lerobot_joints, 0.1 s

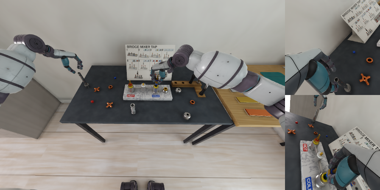R joints 90 48 -70 108 67 -60 10, 721 -95 934, 1 -1 -100, 67 74 0, 18, tips 22 38 152, 34 74 154, 9 79 155. L joints 65 59 -24 88 71 -71 -10, 785 503 975, 0 0 -100, -93 36 0, 34, tips 21 -31 153, 34 -85 155, 9 -85 154. Torso joints 457. Base. Head 1 52. Camera 203 2 1408, 62 1 -78, 2 -100 0
{"right_j1.pos": 89.9, "right_j2.pos": 47.6, "right_j3.pos": -69.7, "right_j4.pos": 108.1, "right_j5.pos": 67.5, "right_j6.pos": -59.5, "right_j7.pos": 10.1, "right_grip.pos": 15, "right_thumb_x.pos": 22.2, "right_thumb_y.pos": 37.7, "right_thumb_z.pos": 152.4, "right_index_x.pos": 33.7, "right_index_y.pos": 73.8, "right_index_z.pos": 153.6, "right_middle_x.pos": 9.2, "right_middle_y.pos": 79.3, "right_middle_z.pos": 154.7, "left_j1.pos": 65.3, "left_j2.pos": 58.5, "left_j3.pos": -24.0, "left_j4.pos": 87.8, "left_j5.pos": 70.7, "left_j6.pos": -71.2, "left_j7.pos": -10.5, "left_grip.pos": 29, "left_thumb_x.pos": 21.4, "left_thumb_y.pos": -30.9, "left_thumb_z.pos": 153.1, "left_index_x.pos": 33.6, "left_index_y.pos": -85.3, "left_index_z.pos": 154.5, "left_middle_x.pos": 8.7, "left_middle_y.pos": -85.3, "left_middle_z.pos": 154.2, "t1.pos": 456.9, "forward.pos": 0.0, "left.pos": 0.0, "turn_left.pos": 0.0, "pan.pos": 1.0, "tilt.pos": 51.6}

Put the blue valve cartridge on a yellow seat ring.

{"right_j1.pos": 89.1, "right_j2.pos": 47.6, "right_j3.pos": -69.8, "right_j4.pos": 107.9, "right_j5.pos": 66.9, "right_j6.pos": -58.8, "right_j7.pos": 10.2, "right_grip.pos": 3, "right_thumb_x.pos": 23.2, "right_thumb_y.pos": 64.5, "right_thumb_z.pos": 143.3, "right_index_x.pos": 31.7, "right_index_y.pos": 63.7, "right_index_z.pos": 150.2, "right_middle_x.pos": 8.3, "right_middle_y.pos": 63.1, "right_middle_z.pos": 148.0, "left_j1.pos": 65.2, "left_j2.pos": 58.5, "left_j3.pos": -24.0, "left_j4.pos": 87.8, "left_j5.pos": 70.8, "left_j6.pos": -71.2, "left_j7.pos": -10.5, "left_grip.pos": 29, "left_thumb_x.pos": 21.7, "left_thumb_y.pos": -31.2, "left_thumb_z.pos": 153.2, "left_index_x.pos": 33.4, "left_index_y.pos": -84.7, "left_index_z.pos": 154.5, "left_middle_x.pos": 8.7, "left_middle_y.pos": -84.7, "left_middle_z.pos": 154.4, "t1.pos": 457.0, "forward.pos": 0.1, "left.pos": -0.2, "turn_left.pos": 0.0, "pan.pos": 0.9, "tilt.pos": 51.6}
